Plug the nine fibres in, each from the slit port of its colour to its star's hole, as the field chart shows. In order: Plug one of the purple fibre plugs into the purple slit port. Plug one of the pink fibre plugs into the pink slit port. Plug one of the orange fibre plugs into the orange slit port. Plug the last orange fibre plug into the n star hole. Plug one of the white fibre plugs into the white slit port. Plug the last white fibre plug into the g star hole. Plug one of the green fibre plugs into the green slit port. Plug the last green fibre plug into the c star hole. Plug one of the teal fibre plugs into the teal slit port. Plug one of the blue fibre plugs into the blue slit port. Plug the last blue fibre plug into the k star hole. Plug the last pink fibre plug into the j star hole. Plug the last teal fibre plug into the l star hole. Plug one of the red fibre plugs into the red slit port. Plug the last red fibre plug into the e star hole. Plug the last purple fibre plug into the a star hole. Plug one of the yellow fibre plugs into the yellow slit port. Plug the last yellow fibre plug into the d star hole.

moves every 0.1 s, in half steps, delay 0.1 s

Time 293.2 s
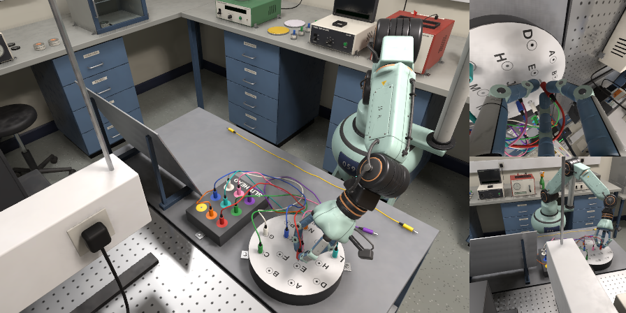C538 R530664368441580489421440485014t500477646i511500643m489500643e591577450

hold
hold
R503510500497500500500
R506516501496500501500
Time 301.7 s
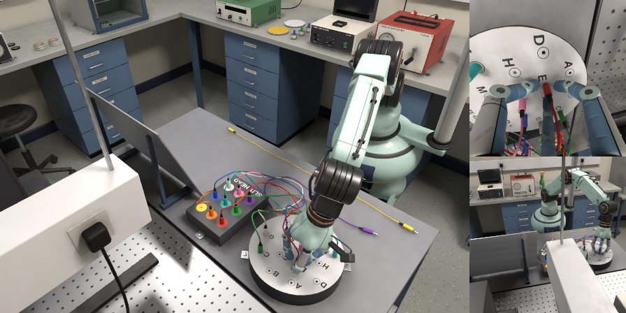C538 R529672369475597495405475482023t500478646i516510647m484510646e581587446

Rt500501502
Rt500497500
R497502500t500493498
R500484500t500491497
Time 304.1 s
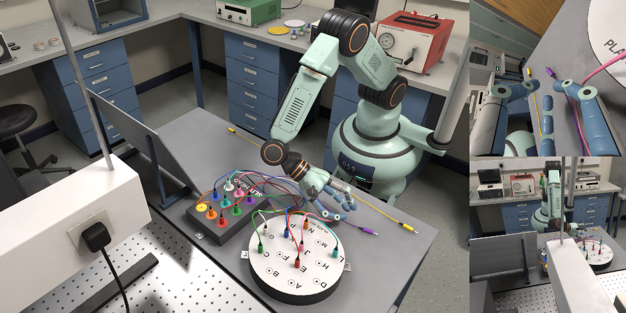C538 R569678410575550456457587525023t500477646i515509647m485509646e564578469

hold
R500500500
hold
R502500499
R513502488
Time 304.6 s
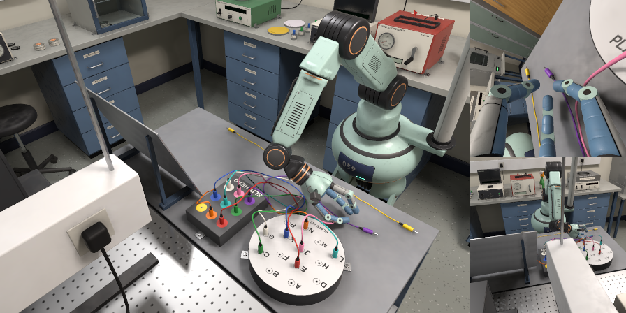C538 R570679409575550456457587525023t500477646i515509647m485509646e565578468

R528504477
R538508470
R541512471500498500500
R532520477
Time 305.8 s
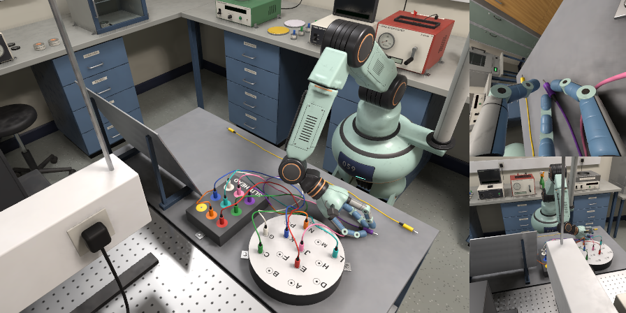C538 R580685402575550457456586525021t500477646i515506647m485506647e567581462

Ri482496491m518496491
R502508499i483496491m516496491
Ri487499493m513498492
Ri489502495m512501494
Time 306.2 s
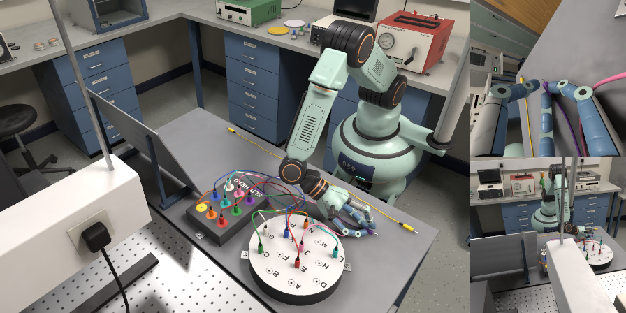C538 R580685402575550457456586525014t500477646i511502644m489503644e567581462

hold
Ri489503496
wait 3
Ri484495490m516494490
Rm516495490
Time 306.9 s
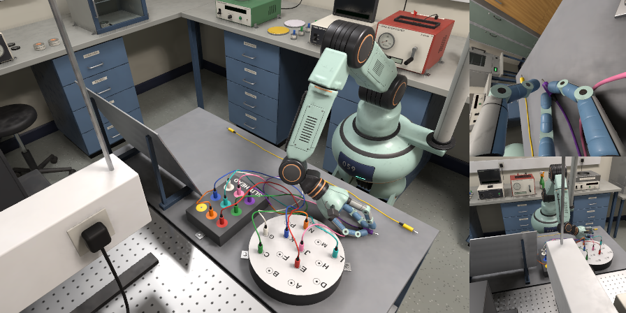C538 R580685402575550457457587525014t500477646i511502644m489503644e567581462

hold
Ri484498492m516497491
Ri485499493m516498492
hold
hold
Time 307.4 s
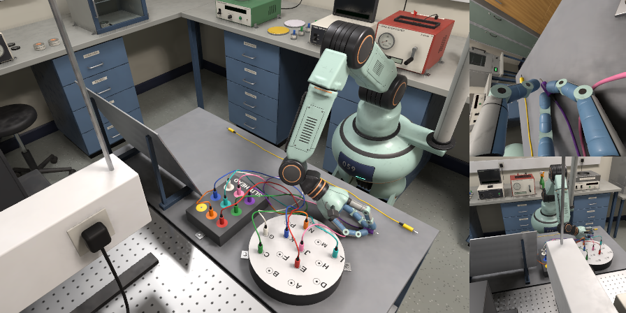C538 R580686401575550457457587525014t500477646i511500643m489501643e567582461

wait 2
R495484504
R489466505501500502500
R479444505499494513500
R470432499500486527500
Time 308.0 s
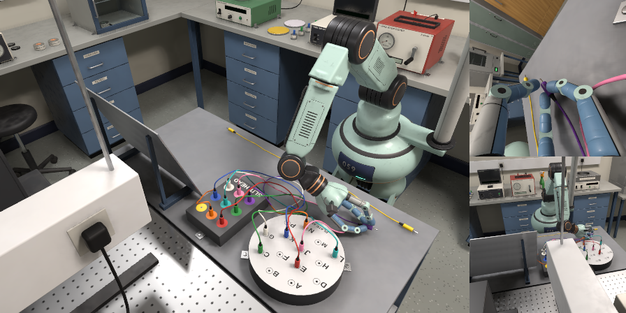C538 R577679402574553458453585524014t500477646i511500643m489501643e569577465

R461430484499482540500
R452436468499478550500
R451446459499476553500
R450456455500476552500
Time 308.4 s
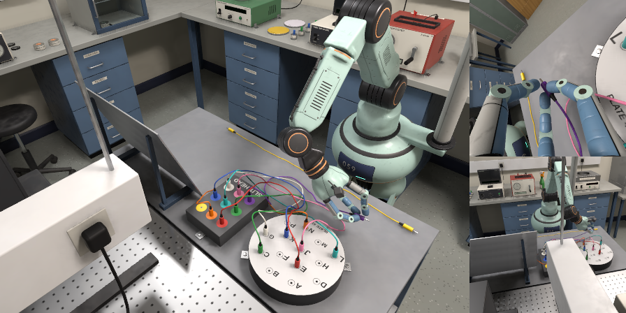C538 R567666397557575468424564514014t500477646i511500643m489501643e578568469

R453464452500476552500
R454470450499476553500
R455474448499476553500
R456476450499476553500
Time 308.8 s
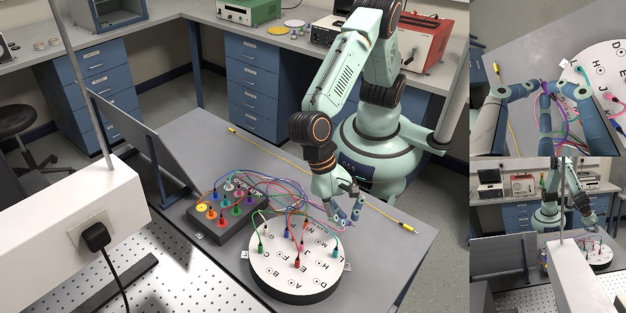C538 R556659387530592475405530498014t500477646i511500643m489501643e583567467

R456476450497476554500
R455476451499476553500
R455478451500476554500
R454482450500476554500
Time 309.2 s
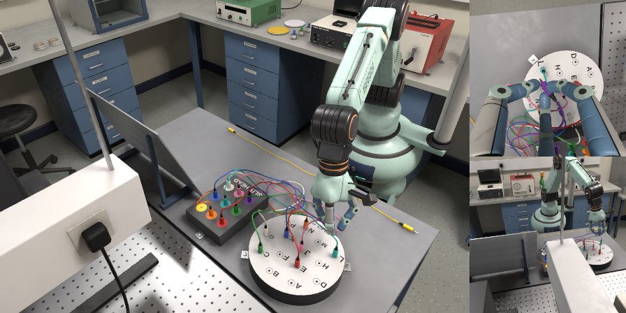C538 R545654376496597477402491481014t500477646i511500643m489501643e587567463

R451486446497476554500
R447496447497476554500
R445518448499476553500
R446536450500476552500
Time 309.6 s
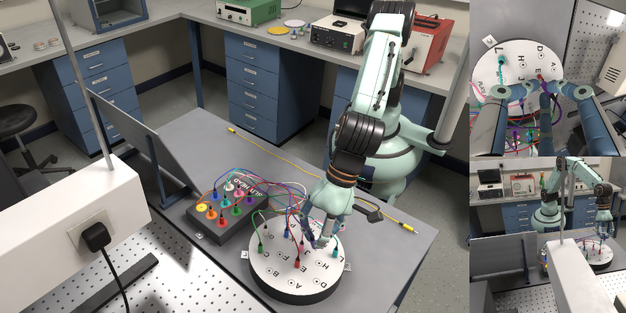C538 R533652365464589472418455465014t500477646i511500643m489501643e589571458

R459552463499482540500
R475558479499490523500
R483552490498496511500
R488540494
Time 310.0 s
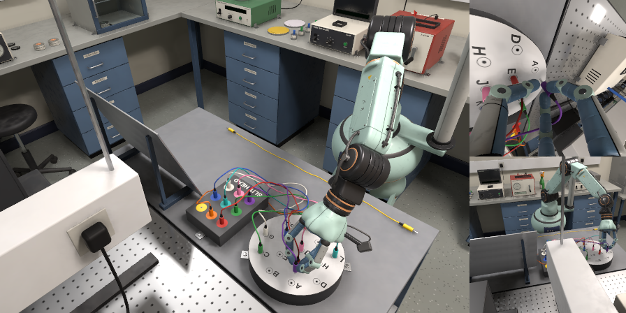C538 R526662359449580468432440458014t500477646i511500643m489501643e587577452

R493524497
hold
hold
hold
R506508501501500502500
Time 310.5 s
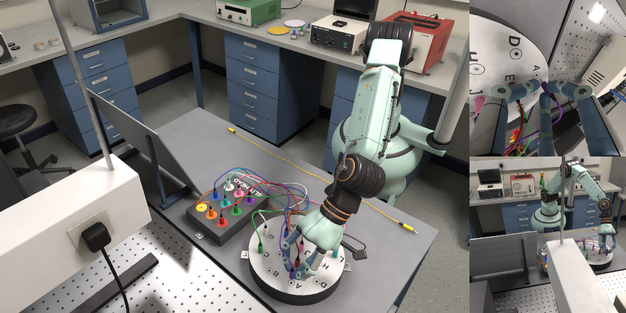C538 R525665358449580468432440458014t500477646i511500643m489501643e587578451

R508514501
R506512501503500500500
R500508500
R496506501
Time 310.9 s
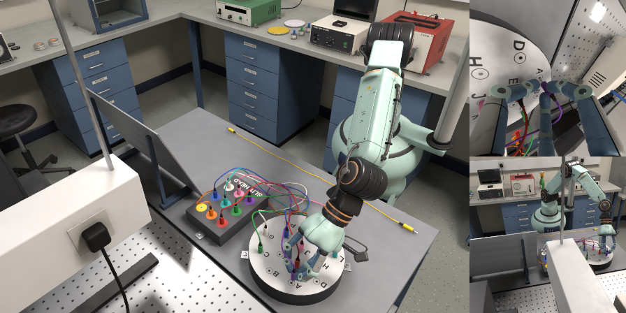C538 R526667358448580469432440458014t500477646i511500643m489501643e587579450

R494506502
R494506502
R496506501
R500508500
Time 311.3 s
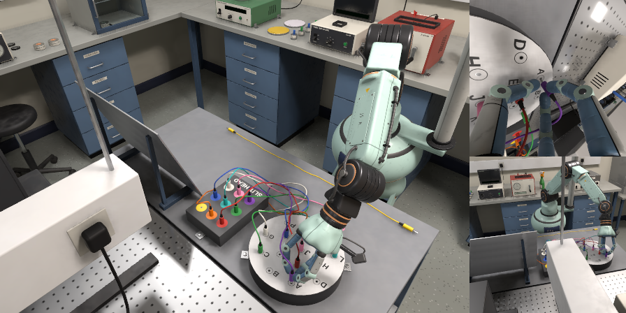C538 R525669359448580469432440458014t500477646i511500643m489501643e586579449

R503510500
R503512500
R503514500
hold
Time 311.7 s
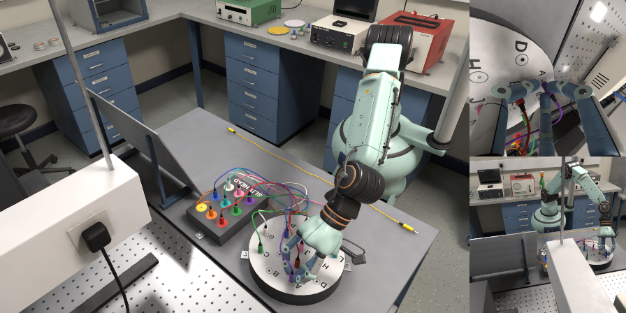C538 R525670359448580469432440458014t500477646i511500643m489501644e586580449

hold
hold
Ri507504499m493504499
hold
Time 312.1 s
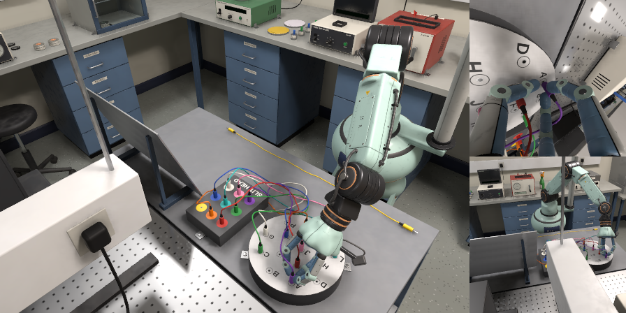C538 R525670359448580469432440458014t500477646i511501643m489502643e586580449

Ri507504499m493504499
Rt500499501i507504499m493504499
Ri508505500m491505500
Rt500497502i506503501m494503501
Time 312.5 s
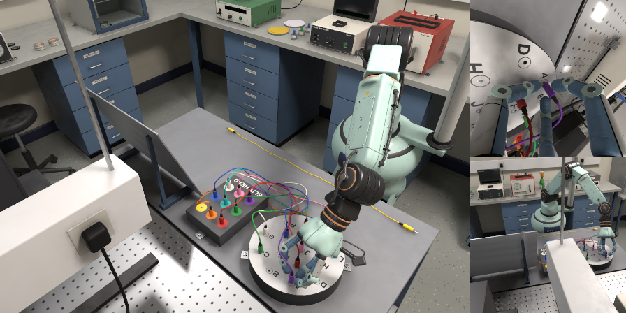C538 R525671359448580469432440457026t500479646i520506641m481507642e586580449

hold
Rt500495502i501500501
Rt500494502
Rt500493502
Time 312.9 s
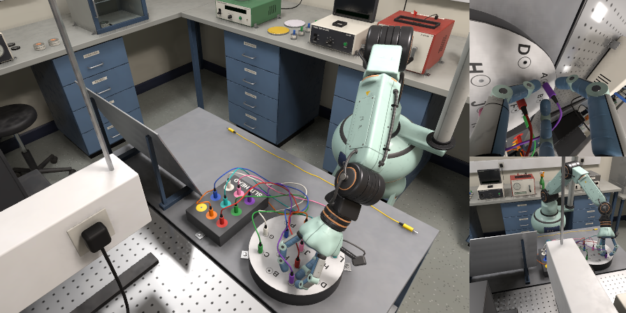C538 R525671359448580469432440458031t500478646i523508643m477509643e586580449

Rt500492502
Rt500492502
Rt500491502
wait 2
R498504501502500499500t500496501i501504502m498504502
R493502497512500482500t500500501i500506504m500505504
R489500495521502465500t500501500
R489496491524500455500i498502502m502501502
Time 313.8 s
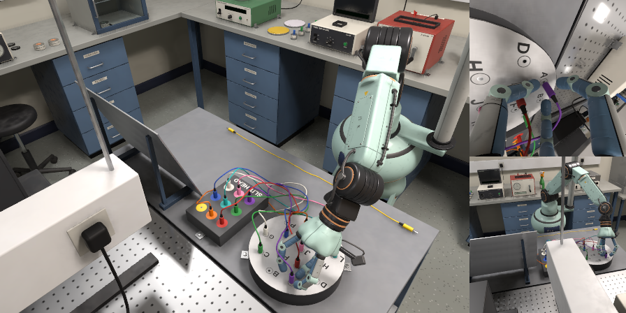C538 R525671359455586474427448455035t500477647i524512646m477512646e583584447

R493494490523498456500i496499501m504499501
R496496495516498471500t500501500i498499500m502499500
Rt500506498i494496497m506497497
R500498500t500500501i498499500m501500500
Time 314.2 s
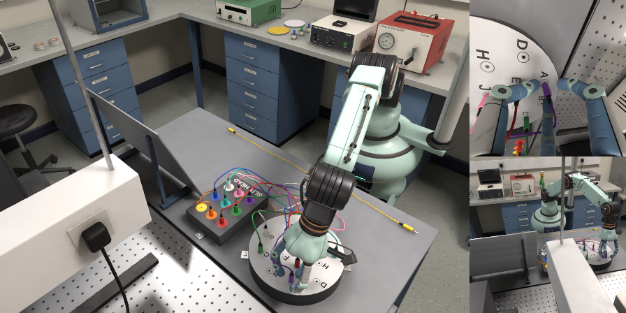C538 R524670358478597487418474449030t500478646i521513647m480511647e578595442

hold
Rt500496501
Rt500505500i496498500m503498501
R499500498i495497500m504497500
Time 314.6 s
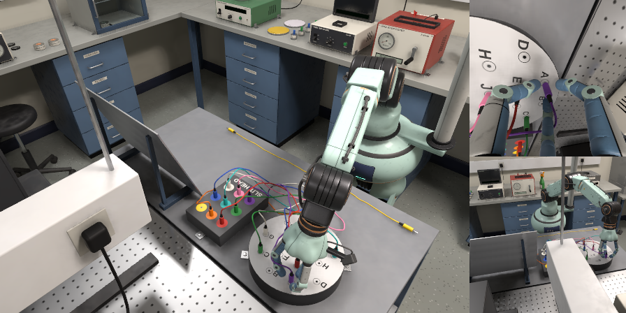C538 R524670358478597487418474449027t500479647i519511647m481511647e578595442

Rm505497500
Rt500505500i496497500m505497500
R500502500t500505500i495497500m505497500
Rt500505500m505497500
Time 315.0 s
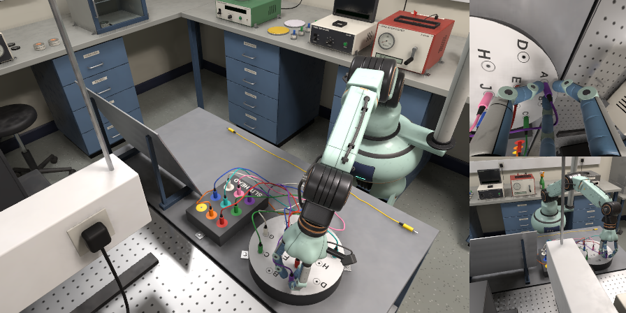C538 R524670358478597487418474449014t500486647i513508647m487507647e578595441

Rt500500499i495497500m506497500
Rt500499500i495497500m502500500
Rt500506497i493496496m508496495
Rt500518492i481489487m520489486
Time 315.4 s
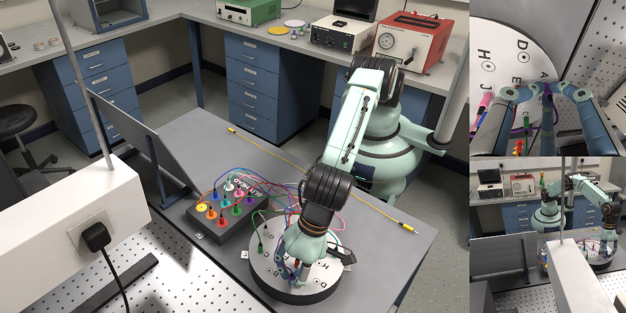C538 R524670358478597487418474449009t500486647i510506648m489506648e578595441

Rt500522488i476486481m526486481
hold
Rt500521488i475486481m526485481
Rt500520489i477487483m524486482
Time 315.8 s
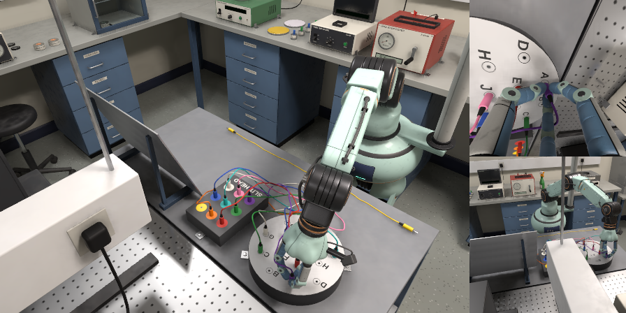C538 R524671358478597487418475449006t500489646i509505646m491506647e578595441

Rt500522487i474485480m527484479
Rt500524485i472483476m529483476
Rt500526483i469482473m532481472
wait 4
R499504498
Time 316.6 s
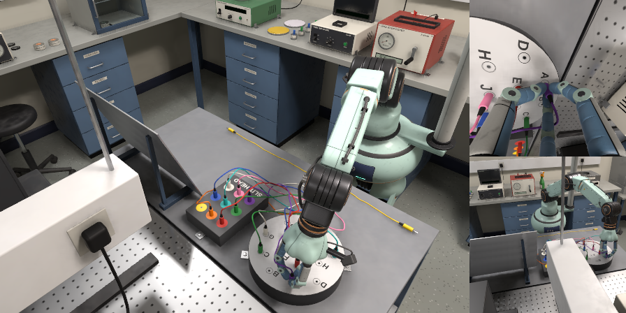C538 R524671358478597487418475449005t500489646i509505646m491506646e578595441

R499510498
R499516498
R497520500
R497522500
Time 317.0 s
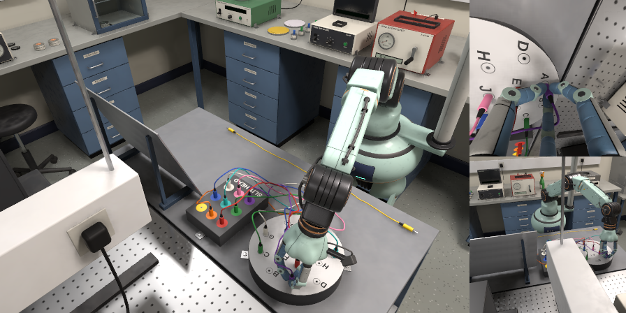C538 R524671358478597486418474449005t500490646i509506646m491506646e578595441

R499524498
R499522498
hold
R497512500
R497506500
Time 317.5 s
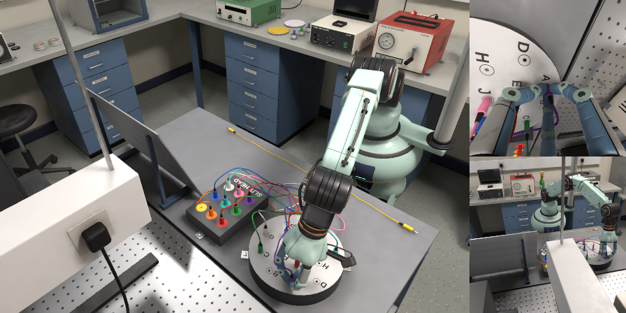C538 R524672358478597486418474449005t500490645i509506646m491506646e578595441

hold
hold
Rt500510493i485491489m516490488
Rt500491498i507504500m493504500
hold
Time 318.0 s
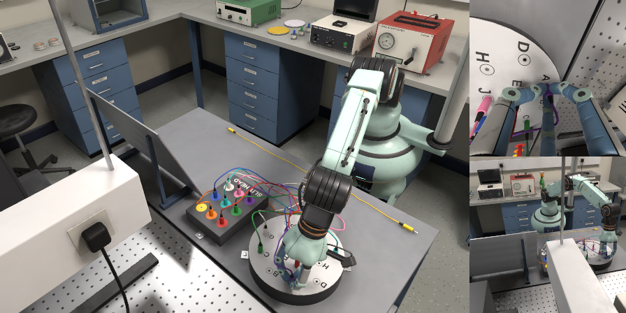C538 R524672358478597487418474449006t500489645i509506646m491506646e578596441

R499506498t500491497i507505499m493505499
Rt500490500i505504500m494504500
Rt500492503i501500501m499501501
Rt500495505i499499502m501499502
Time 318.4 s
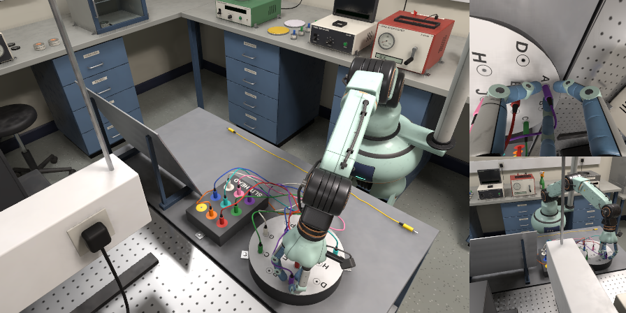C538 R524673357478597487418474449024t500478642i516510645m484510645e578596441

Rt500500505i497498501m502499501
Rt500503504
Rt500502504
hold
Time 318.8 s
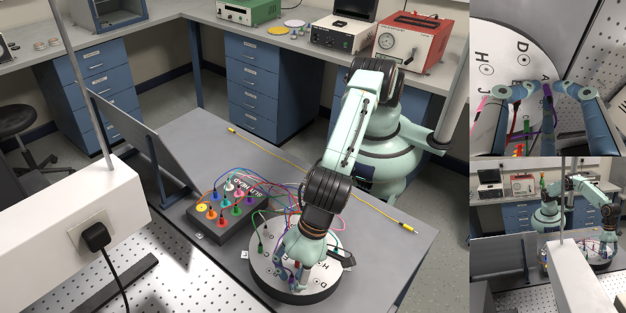C538 R524672358478597487418474449019t500481647i514509647m485509646e578596441

Rt500497501
R497504500t500493499
R500484500t500491497
R502456503t500491497
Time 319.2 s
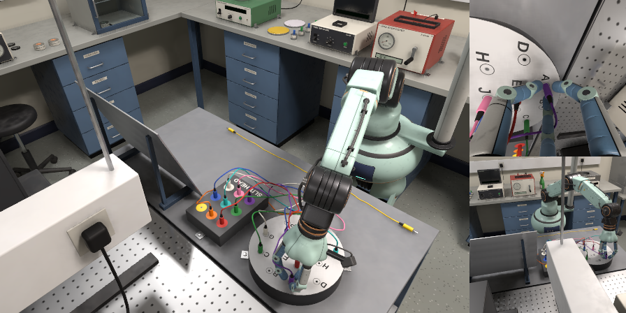C538 R524672358478597487418475449020t500480647i514509646m486509646e578595441

R503426518504496499500t500496498
R503412538509490499500t500501501i501500500
R500424572518482497500t500503502m499500500
R499454602525476497500t500503502
